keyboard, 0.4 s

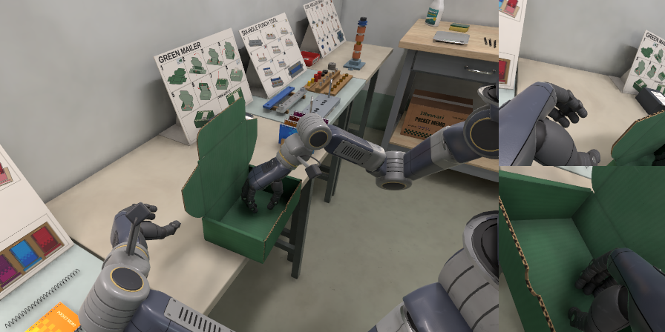R 37 585 629, -1 100 0, -99 -1 -16, 25, tips 14 28 123, 20 68 125, 4 68 125, -13 70 121, -28 72 109. L -169 461 460, 45 47 76, 85 5 -52, 46, tips 15 -16 124, 21 -77 125, 4 -77 125, -12 -78 122, -27 -79 109. Base. Camera 1402, 0 59 81, 100 0 0

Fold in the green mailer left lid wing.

R> thumb 0 -2 -1 index 1 1 0 L> d5 f14 w55 i2 q4 l4
